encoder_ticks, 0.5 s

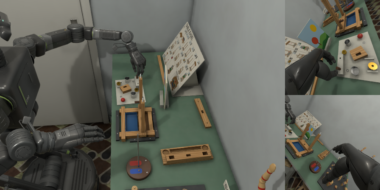R joints 96 104 -70 135 -84 45 -169, 371 -317 313, 38 18 -91, 82 38 42, 96, tips 15 -12 123, 21 106 124, 4 106 125, -13 107 122, -28 104 102. L joints 75 52 -72 65 107 -63 -54, 582 335 84, 3 1 -100, -54 84 -1, 24, tips 15 -27 125, 24 -66 125, 7 -66 125, -10 -40 66, -22 -39 60. Torso joints 276. Base. Camera 535 -809 1021, 5 71 -71, 100 -7 0
3137,3234,1247,3584,1087,2557,128,96,15,-12,123,21,106,124,4,106,125,-13,107,122,-28,104,102,2896,2638,1232,2783,3266,1334,1428,24,15,-27,125,24,-66,125,7,-66,125,-10,-40,66,-22,-39,60,276,0,0,2048

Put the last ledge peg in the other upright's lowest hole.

3137,3234,1247,3584,1087,2557,128,96,15,-12,123,21,106,124,4,106,125,-13,107,122,-28,104,102,2890,2632,1233,2763,3270,1331,1427,23,15,-27,124,24,-66,125,6,-66,125,-10,-41,65,-21,-39,60,276,0,0,2048
